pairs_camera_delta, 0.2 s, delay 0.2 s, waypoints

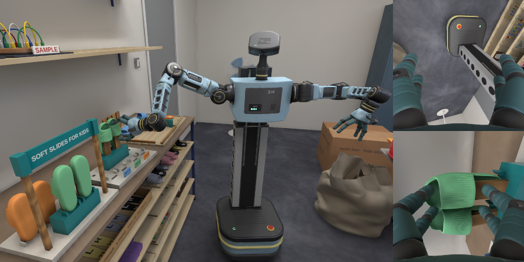R -378 -8 1139, -90 14 41, 28 91 32, 66, tips 19 -42 131, 19 41 131, -19 41 131, -19 -41 131. L 775 10 1185, -35 81 46, -94 -29 -20, 112, tips 19 66 131, 19 -66 131, -19 -66 131, -19 66 131. Base. Camera 594, -2 -93 -37

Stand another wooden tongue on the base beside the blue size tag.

R: position x=+27 y=+2 z=-10 rotation rx=-0.7 ry=-0.1 rz=+0.4 grip=+1 thumb thumb_x=+0 thumb_y=+0 thumb_z=+0 index index_x=+0 index_y=+1 index_z=+0 middle middle_x=+0 middle_y=+1 middle_z=+0 ring ring_x=+0 ring_y=-1 ring_z=+0 | L: position x=+0 y=+0 z=+0 rotation rx=+0.0 ry=+0.0 rz=+0.1 | base forward=+0 left=+0 turn_left=+0.1
